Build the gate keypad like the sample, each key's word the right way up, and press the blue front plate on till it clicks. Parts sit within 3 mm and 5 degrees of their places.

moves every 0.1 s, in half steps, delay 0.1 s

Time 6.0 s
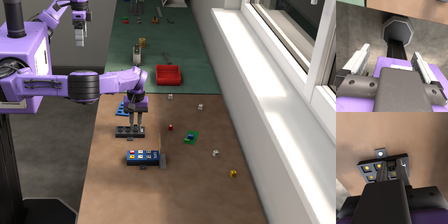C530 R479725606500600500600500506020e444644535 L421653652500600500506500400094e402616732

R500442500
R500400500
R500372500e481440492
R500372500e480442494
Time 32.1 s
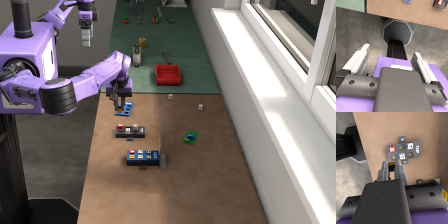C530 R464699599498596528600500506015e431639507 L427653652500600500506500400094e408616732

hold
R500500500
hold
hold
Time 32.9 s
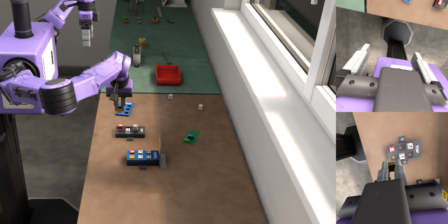C530 R464700599498596528600500506015e432640507 L427653652500600500506500400094e408616732

R497590499
R498588501
R500572500e511530504
R500544500e507526501
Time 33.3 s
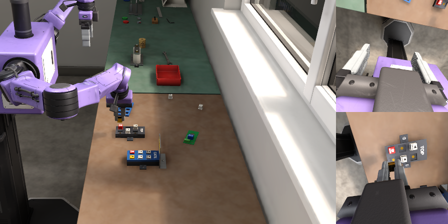C530 R464714599498596528600500506015e434644508 L427653652500600500506500400094e408616732

Re502512499
hold
hold
hold
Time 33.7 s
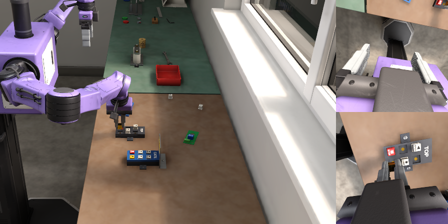C530 R464718599498596528600500506015e434646508 L427653652500600500506500400094e408616732

hold
R501512502500502500500
R501524502
R501536502
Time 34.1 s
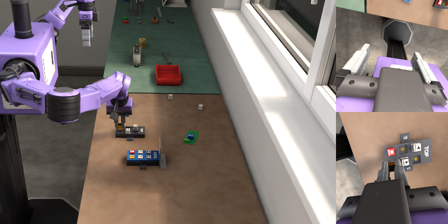C530 R464719599498596528600500506015e434646508 L427653652500600500506500400094e408616732

R500536500
R500526500
hold
hold
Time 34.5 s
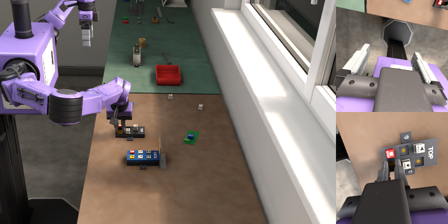C530 R464724599498596528600500505015e435648509 L427653652500600500506500400094e408616732

hold
R500500500500500500510
R500500500500500500505
hold
hold
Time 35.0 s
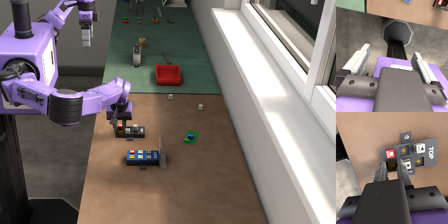C530 R464724599499596528600500505020e435648509 L427653652500600500506500400094e408616732

R500484500
R500458500e493488494
R503418501e488472494
R508380503e485454496
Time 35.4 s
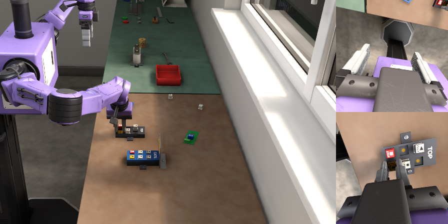C530 R464721599499596528600500505020e434646508 L427653652500600500506500400094e408616732

R515368508e491450504
R527386514
R527424516
R520462510
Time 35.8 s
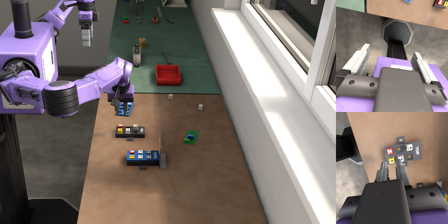C530 R467701600499596528600500505020e434639510 L427653652500600500506500400094e408616732

hold
R503496501
hold
hold
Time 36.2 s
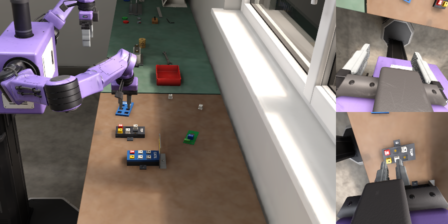C530 R469698601498596528600500505020e434638510 L427653652500600500506500400094e408616732

B501500499
B506500489
B515500471
R501502497 B524499453
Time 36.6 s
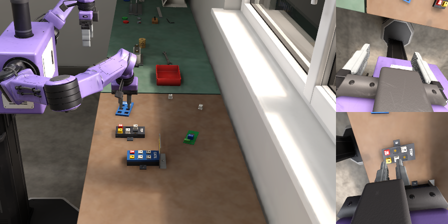C530 R470698600499596528600500504020e433638508 L428653652500600500504500400094e414616731

B528499445
L508502494 B526499449
B518499465
B508500484
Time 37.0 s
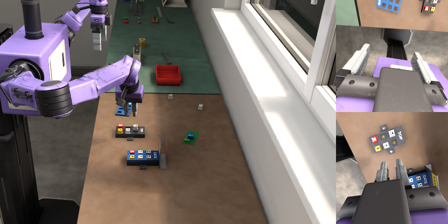C530 R478698584503596528599500490020e427638499 L444654641500600500490500401094e439616722

R492494506
L490498507
hold
L504500500
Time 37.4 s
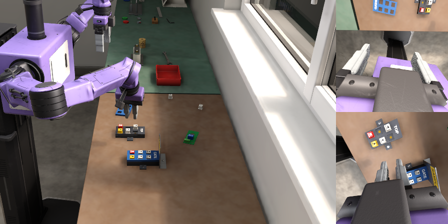C530 R476697583504596527599500488020e427638499 L444653641500600500489500401094e439616722

hold
hold
hold
L498500501
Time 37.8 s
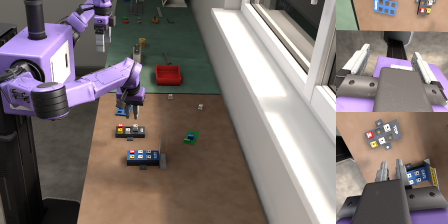C530 R477698583503596528599500488020e427638499 L445653640500600500489500401094e439616722

hold
hold
hold
hold
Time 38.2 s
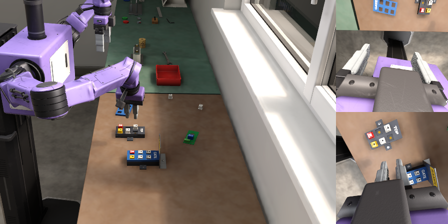C530 R477698583503596528599500488020e427638499 L445653640500600500489500401094e439616722

R501500475497500499500 L520518515500486500460
R506500446494500501500 L545538530500470500460
R512500404486500502500 L579566549500446500460
R515500373479500503500e450510464 L601584563500426500478
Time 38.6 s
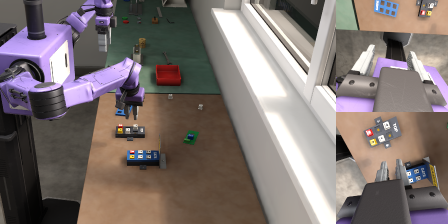C530 R477698578503597526599500488020e424638497 L449657643500600500498500400054e439619726

R516500351475500503500e445512464 L616596573500406500500
R518500341473500504500e447512467 L623602577500394500500
R519500338473500504500e451512472 L623604579502388499500
R517500344473500504500e458512478 L623606579502384499500
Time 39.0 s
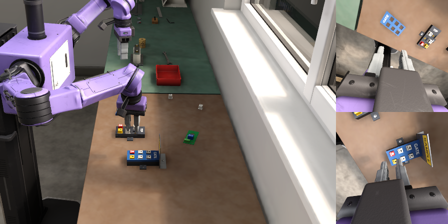C530 R480698554502599513599500488020e415640491 L467672654499600499548500412036e438630733

R514500365478500504500 L624604581502382499500
R510500394483500501500 L626604580502380499500
R507500435489500501500 L625604582503382496500
R503500468 L624606581503386496500
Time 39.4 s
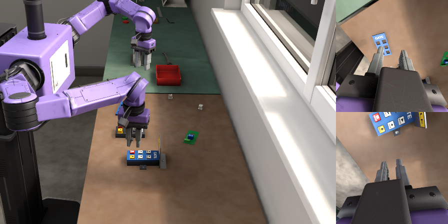C530 R482698533500600502599500488020e410642489 L488689667499600499592501461036e439638735

L623610579503392496500
L617610575501400497500
L598600562501420497500
L571584546501440497500
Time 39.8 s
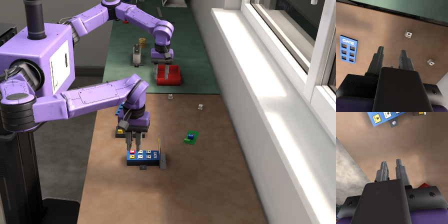C530 R483698531500600500599500488020e410642489 L507707680499600500598501520036e444644733

L541554525501464497500
hold
L508506503
hold
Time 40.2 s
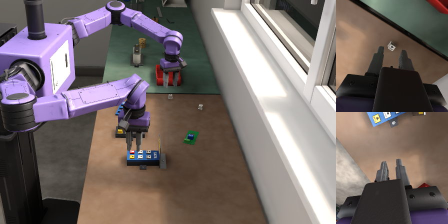C530 R483698531500600500599500488020e410642489 L514716684499600500592500540036e447646732

hold
hold
L500508496500526500500
L500520491500550500500
L501542488500568500500e512516492
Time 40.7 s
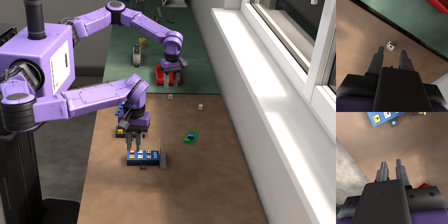C530 R483698531500600500599500488020e410642489 L514716684500600500594500535036e447647731

L502558490500568500500
L502562495498548501500
L501554497
L500534500
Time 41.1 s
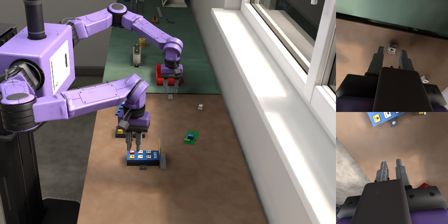C530 R483698531500600500599500488020e410642489 L515725683500600500600500501036e449650730

hold
hold
hold
L500500500500500500464
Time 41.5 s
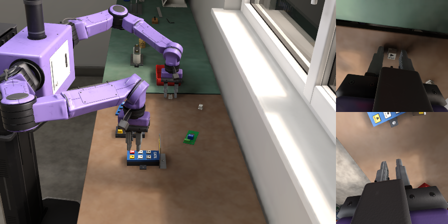C530 R483698531500600500599500488020e410642489 L515728683500600500600500499036e449651730

hold
hold
hold
L499494498
L499470498500504500500
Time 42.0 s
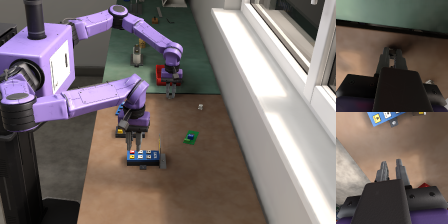C530 R483698531500600500599500488020e410642489 L515728683500600500600500499015e449651730

L495440489500510500500
L480416454500528500500
L463412411500548500500
L446430371500566500500
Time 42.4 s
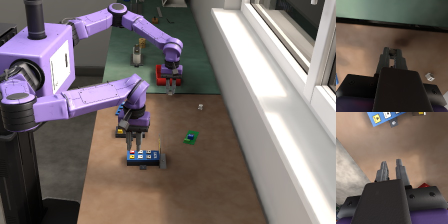C530 R483698531500600500599500488020e410642489 L514721681500600500600500494015e448648730

L435454349500576500500
L430478338500582500500
L431492336500588500500e555482423
L430498334500590500500e559492410
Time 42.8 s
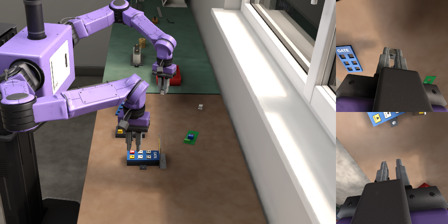C530 R483698531500600500599500488020e410642489 L504711658500600500589500455015e454642723

L430500334498590501500e558490398
L430502332498588501500e554492388
L428504333498586501500e548494378
L429510335498582501500
